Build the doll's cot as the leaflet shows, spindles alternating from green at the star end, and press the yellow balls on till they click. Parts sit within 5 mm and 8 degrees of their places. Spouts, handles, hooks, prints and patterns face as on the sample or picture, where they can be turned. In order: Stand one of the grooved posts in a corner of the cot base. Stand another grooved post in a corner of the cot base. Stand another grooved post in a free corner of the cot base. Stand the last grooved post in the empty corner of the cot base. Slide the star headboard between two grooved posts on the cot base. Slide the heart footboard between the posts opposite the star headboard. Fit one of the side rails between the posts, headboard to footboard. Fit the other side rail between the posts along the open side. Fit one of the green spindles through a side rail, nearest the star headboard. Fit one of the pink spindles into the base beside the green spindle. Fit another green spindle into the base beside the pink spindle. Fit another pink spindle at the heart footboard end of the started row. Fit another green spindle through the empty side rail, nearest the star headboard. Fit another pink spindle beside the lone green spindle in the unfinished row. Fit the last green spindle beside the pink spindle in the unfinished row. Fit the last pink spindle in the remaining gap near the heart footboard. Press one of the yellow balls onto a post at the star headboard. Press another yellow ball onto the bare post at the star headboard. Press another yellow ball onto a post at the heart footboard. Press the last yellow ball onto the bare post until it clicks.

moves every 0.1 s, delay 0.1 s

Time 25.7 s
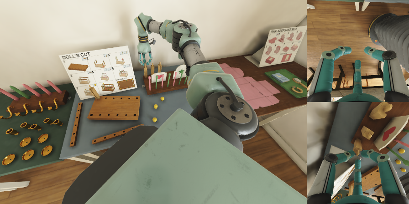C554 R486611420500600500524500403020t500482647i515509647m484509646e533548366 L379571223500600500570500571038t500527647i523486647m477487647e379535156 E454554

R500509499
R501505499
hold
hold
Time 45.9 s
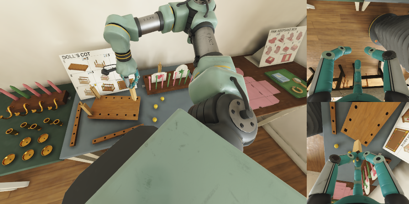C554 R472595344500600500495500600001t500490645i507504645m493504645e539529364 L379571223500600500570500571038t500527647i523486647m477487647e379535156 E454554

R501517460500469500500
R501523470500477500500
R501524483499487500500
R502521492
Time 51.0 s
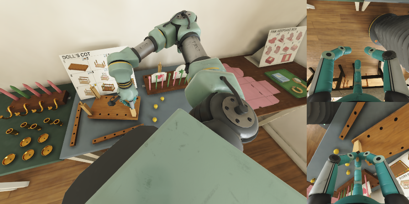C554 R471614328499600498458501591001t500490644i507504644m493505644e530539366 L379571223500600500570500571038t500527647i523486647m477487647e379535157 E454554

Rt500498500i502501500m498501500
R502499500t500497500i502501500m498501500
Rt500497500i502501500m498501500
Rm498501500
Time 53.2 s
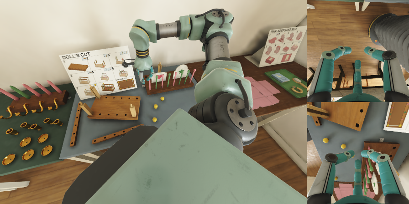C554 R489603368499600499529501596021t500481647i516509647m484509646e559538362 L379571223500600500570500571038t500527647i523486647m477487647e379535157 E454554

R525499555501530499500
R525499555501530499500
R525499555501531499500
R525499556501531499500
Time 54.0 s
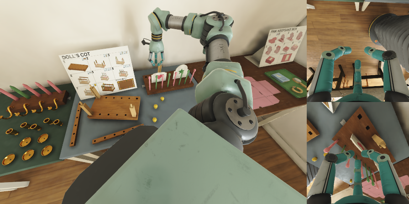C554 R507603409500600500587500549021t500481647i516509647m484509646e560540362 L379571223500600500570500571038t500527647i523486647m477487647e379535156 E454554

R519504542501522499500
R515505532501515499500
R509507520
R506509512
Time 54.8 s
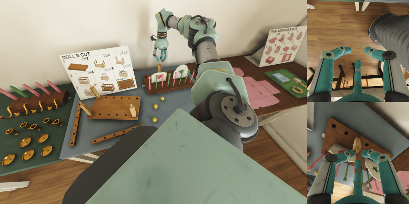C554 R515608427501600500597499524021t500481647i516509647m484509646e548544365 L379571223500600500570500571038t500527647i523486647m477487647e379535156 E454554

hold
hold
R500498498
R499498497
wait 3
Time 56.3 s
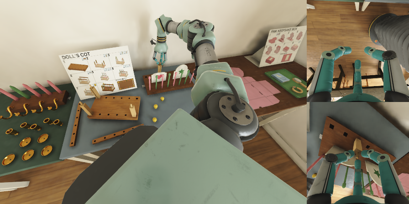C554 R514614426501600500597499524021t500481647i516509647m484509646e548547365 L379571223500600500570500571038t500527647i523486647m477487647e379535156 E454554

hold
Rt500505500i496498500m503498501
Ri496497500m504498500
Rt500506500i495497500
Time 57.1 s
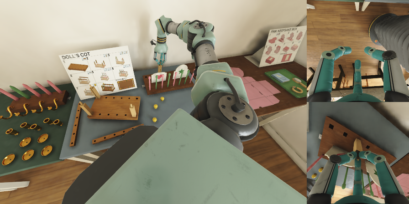C554 R514615426501600500597499524006t500489646i509505646m490506646e549547365 L379571223500600500570500571038t500527647i523486647m477487647e379535156 E454554

R500490498t500521488i475486481m525486481
R500480498t500520487i474486480m525485480
R498469497500501500500t500519488i476487481m524486481
R494462494500502500500t500517489i478487483m523487483
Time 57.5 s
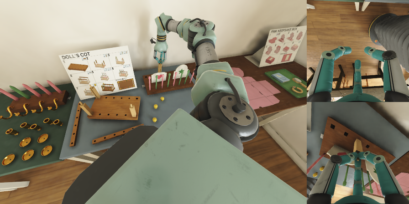C554 R514611426501600500597499524001t500492645i507504645m492505645e549546365 L379571223500600500570500571038t500527647i523486647m477487647e379535156 E454554

R482463486500503500500t500517490i479488484m522487484
R469468477500504500500t500516491i479488485
R457479469500505500500m521488485
R451488465500506500500i480489486e487490500
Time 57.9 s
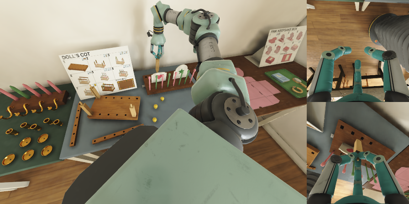C554 R507599421501600500598499520002t500492645i508504645m492505645e549540364 L379571223500600500570500571038t500527647i523486647m477487647e379535156 E454554

R449496463500506500500t500515491i481490487m520489486
R449500463500506500500i482490487m519489487
R451504461500506501500t500513492i483491488m518489488
R454505457500506501500i483491489
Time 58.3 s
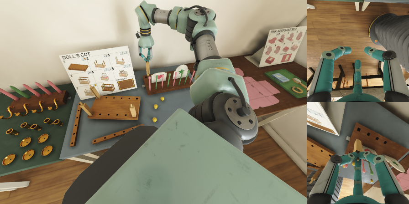C554 R488598409501600500599499513002t500492645i508504645m492505645e544537365 L379571223500600500570500571038t500527647i523486647m477487647e379535156 E454554

R459505453500506501500m517490489
R465504449499506500500t500513493m518490488
R475504444499506500500
R484504440500506500500
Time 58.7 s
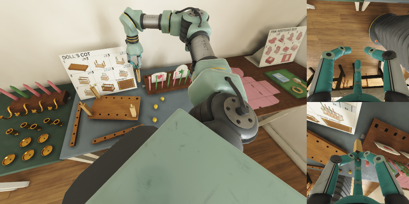C554 R473601392501600500600499505002t500492645i508504645m491505646e539538365 L379571223500600500570500571038t500527647i523486647m477487647e379535156 E454554

R496505438500506500500
R504504440500506501500i484492490m517490489
R508503447499505501500t500512493m516491489
R507504457i485492491m516491490
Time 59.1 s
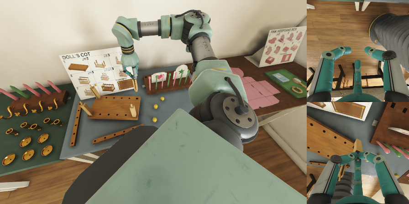C554 R471602370501600501600499498002t500492646i508505645m491505646e541539365 L379571223500600500570500571038t500527647i523486647m477487647e379535156 E454554

R505507471499502500500m515491490
R503509484
R502507493
Rt500511494
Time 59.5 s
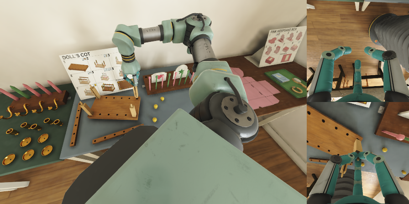C554 R473605360501600500600499496002t500492645i508505646m491505646e543541366 L379571223500600500570500571038t500527647i523486647m477487647e379535156 E454554

Ri486493491
R501498500m515491491
hold
hold
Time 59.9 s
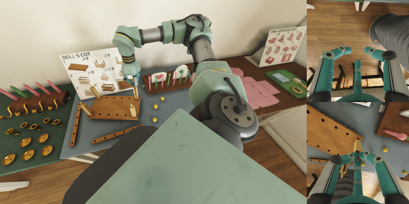C554 R473606360500600500600500496002t500492646i508505646m491505646e543542366 L379571223500600500570500571038t500527647i523486647m477487647e379535156 E454554

R499499501500501499500
R498499502500502498500t500510495i487493492m514492491
R499501501500502498500
R500503500t500509495i488494493m513492492
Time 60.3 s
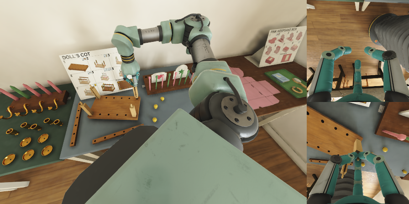C554 R472606361502600500600498494003t500491646i508505646m491505646e542542366 L379571223500600500570500571038t500527647i523486647m477487647e379535156 E454554

R501505500m512493492
R501505500i489495494m512493493
R501506499t500508496
R501506499m511494493
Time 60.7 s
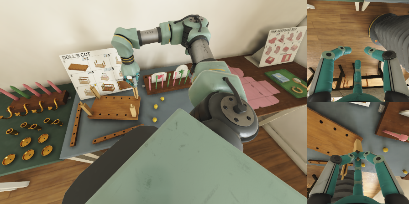C554 R472608361503600500600497494003t500491646i508505646m491505646e541542366 L379571223500600500570500571038t500527647i523486647m477487647e379535156 E454554

R501505499i490495494
R501506500m511494494
R502507500
R502509500t500509495i488494493m513493492
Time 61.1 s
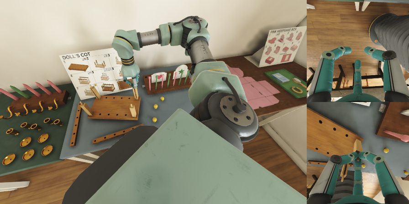C554 R472609361502600500600498494003t500492646i508505646m491505646e541543366 L379571223500600500570500571038t500527647i523486647m477487647e379535157 E454554

R502509500t500510495i487494493m514492492
R502510500t500510494i487493492m514491491
R502510500t500511494i485492491m516490490
R503511500
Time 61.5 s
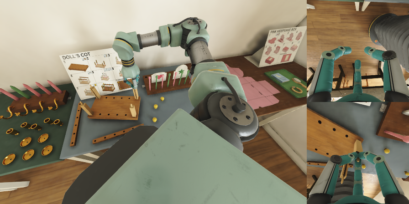C554 R472611361502600500600498494002t500492645i508505645m491505645e540544366 L379571223500600500570500571038t500527647i523486647m477487647e379535157 E454554

R503512500t500513493i483491489m518489488
R503512500t500513492i482491488m519489487
R502512500
R502512500
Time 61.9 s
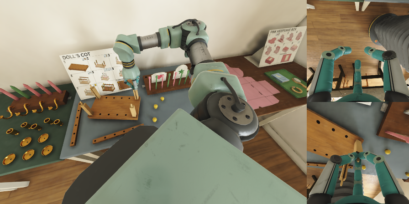C554 R472613361502600500600498494002t500492645i507505645m491505645e540546367 L379571223500600500570500571038t500527647i523486647m477487647e379535157 E454554

R502512500t500515491i480489486m522487484
R503513500t500518489i477486482m524486482
R503515500t500519488i475485480m525485480
R503518500m526485480
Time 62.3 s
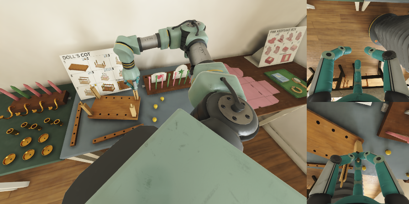C554 R471614362502600500600498493001t500493644i507505645m492505645e540546367 L379571223500600500570500571038t500527647i523486647m477487647e378535157 E454554

R501500501500500500500
hold
hold
hold
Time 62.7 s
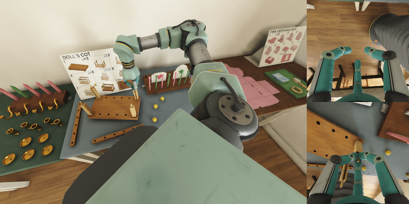C554 R471614361502600500600498493001t500493644i507504645m491505645e540546366 L379571223500600500570500571038t500527647i523486647m477487647e379535157 E454554

Rt500519488
hold
hold
R503500500
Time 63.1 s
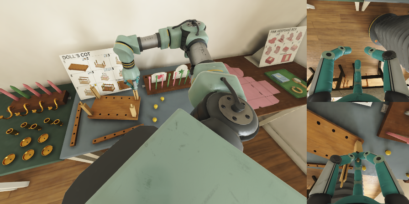C554 R471614361502600500600498493001t500493645i507504645m492505645e540546366 L379571223500600500570500571038t500527647i523486647m477487647e379535157 E454554

R504499499t500518489i477487483m524486482
R505499498t500508495i489494493m512493493
Rt500499500i500501500m500500501
Rt500498500i501501500m499501500
Rt500498500i502501500m498502500
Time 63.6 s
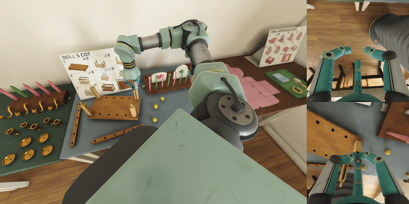C554 R472614361502600500600498493003t500491645i508505645m491505646e541546366 L379571223500600500570500571038t500527647i523486647m477487647e379535156 E454554

Rt500497499i503502499m497502499
Rt500494500i505503500m495503500
Rt500493501i505503501m494504501
hold
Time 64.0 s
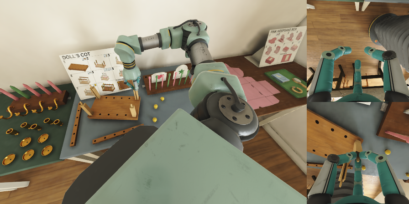C554 R472614361502600500600498493011t500487645i511507645m488507645e541546366 L379571223500600500570500571038t500527647i523486647m477487647e379535156 E454554

Ri503501501m495502501
Rt500499501i503501502m497501502
R501492500i503502502m500500501
R501483500
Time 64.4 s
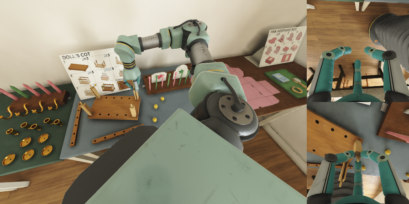C554 R472614361502600500600498493020t500482646i514508646m483510646e541546366 L379571223500600500570500571038t500527647i523486647m477487647e379535156 E454554

R504476502i500501500
R509475505500502500500t500498500i501500499m500500499
R521480513500507500500t500496500i502501499m497501500
R533486521500513500500
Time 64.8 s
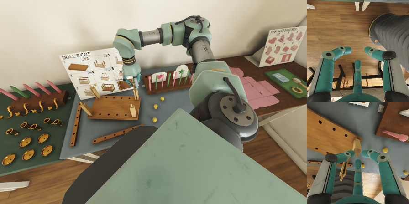C554 R474607361502600500600498493022t500481647i516510647m484510647e543543366 L379571223500600500570500571038t500527647i523486647m477487647e379535156 E454554

R543492527500518500500t500498500m498501500
R547494530500520501500
R547496531500521501500
R547497531500522500500
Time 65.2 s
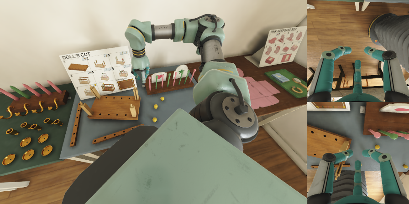C554 R487603370501600500597499474027t500478647i519511646m481511647e556542363 L379571223500600500570500571038t500527647i523486647m477487647e379535156 E454554

R547498531500522500500
R547499531500522500500
R548499531500521500500
R548499531500521500500
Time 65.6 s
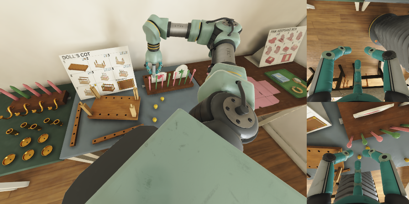C554 R503603381500600499586499449027t500478647i519511646m481511646e570544359 L379571223500600500570500571038t500527647i523486647m477487647e379535156 E454554

R547499531501521500500
R547499530501522500500
R547498530501522499500
R547498530500521499500
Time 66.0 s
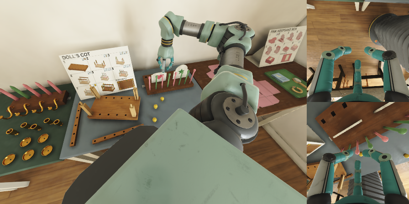C554 R520603393500600499569500428027t500478647i519511646m481511646e579546355 L379571223500600500570500571038t500527647i523486647m477487647e378535156 E454554

R546499530500521500500
R546500530500521500500
R547501530501521500500
R546502530501521500500
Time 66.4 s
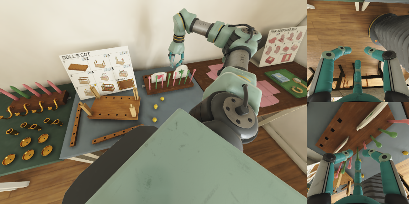C554 R537603404500600499547499412027t500478647i519511646m481511646e584547352 L379571223500600500570500571038t500527647i523486647m477487647e378535156 E454554

R541503526501518500500
R533504521501513499500
R522506514501507499500
R513509508
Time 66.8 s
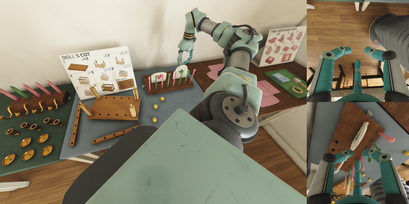C554 R552605414499600499526500403027t500478647i519511646m481511646e585548351 L379571223500600500570500571038t500527647i523486647m477487647e378535156 E454554

R507508503
R503504500
R501500499500500500500
hold
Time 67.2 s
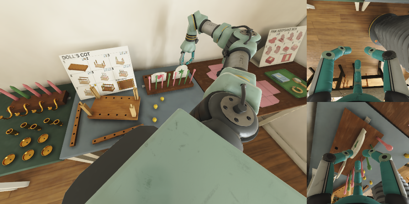C554 R556608417500600500524500403027t500478647i519511646m481511646e584549352 L379571223500600500570500571038t500527647i523486647m477487647e378535156 E454554

hold
R498505498
R498512498
R498517498
R499516498
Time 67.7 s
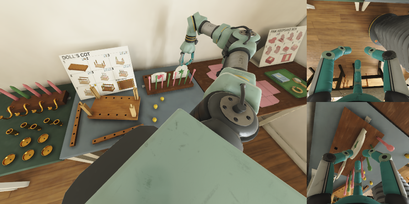C554 R556610417500600500524500403027t500478647i519511646m481511646e584549352 L379571223500600500570500571038t500527647i523486647m477487647e378535156 E454554

R500514499
R500511499
hold
R500501498
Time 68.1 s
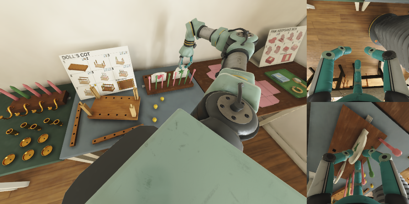C554 R555616416500600500524500403027t500478647i519511646m481511646e584550352 L379571223500600500570500571038t500527647i523486647m477487647e378535156 E454554

hold
Rt500504500i497498500m503498500
Rt500505500i496498500m504498500
Rt500505500m504498500
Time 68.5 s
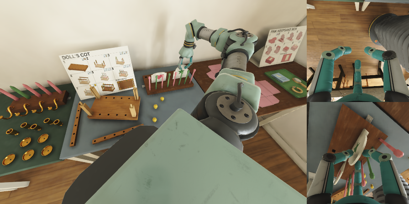C554 R555617416500600500524500403026t500479647i518510646m482511646e584551352 L379571223500600500570500571038t500527647i523486647m477487647e378535156 E454554

Rt500505500i496498500m504498500
Rt500505500i496498500m504498500
Rt500505500i496498500m504498500
Rt500505500i496498500m504497500
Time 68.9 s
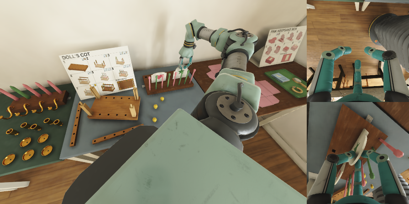C554 R555617416500600500524500403015t500485647i514508646m486508647e584551352 L379571223500600500570500571038t500527647i523486647m477487647e378535156 E454554

Rt500501500i496497500m504497500
Rt500501499i499499499m501499499
Rt500507496i493495495m508495495
Rt500514493i487491491m514491491
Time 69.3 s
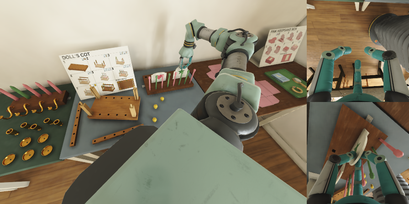C554 R555617416500600500524500403009t500487647i510507647m489507647e584551352 L379571223500600500570500571038t500527647i523486647m477487647e378535156 E454554

Rt500518490i483489488m517489488
R500497499i487489490m513489490
R500489499i488489491m512489491
R500479499m511489491
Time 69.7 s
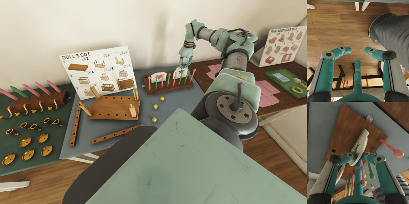C554 R555617416500600500524500403002t500489646i506506644m494506644e584551352 L379571223500600500570500571038t500527647i523486647m477487647e378535156 E454554

R500467498500501500500
R499458497500503500500e498488500
R495447496500507500500i489488491m511488491e496485501
R490440494500512500500e493482503
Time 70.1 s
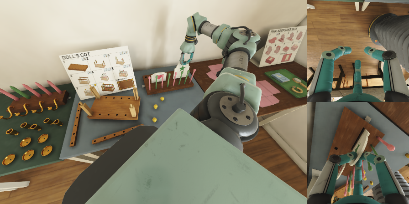C554 R555608416500600500522500403002t500489646i506505644m494505644e584549352 L379571223500600500570500571038t500527647i523486647m477487647e378535156 E454554

R483439491500516500500
R475442487500519499500t500516491i486490490m514490489
R465449482500519499500
R456458478500519499500
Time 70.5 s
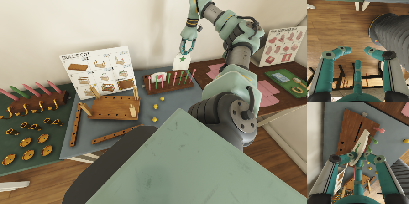C554 R550587414499600500505500400002t500489646i506505644m494505644e582542353 L379571223500600500570500571038t500527647i523486647m477487647e378535156 E454554

R450469475500519500500
R445478474500520500500
R443487472499520500500
R442493472499519500500
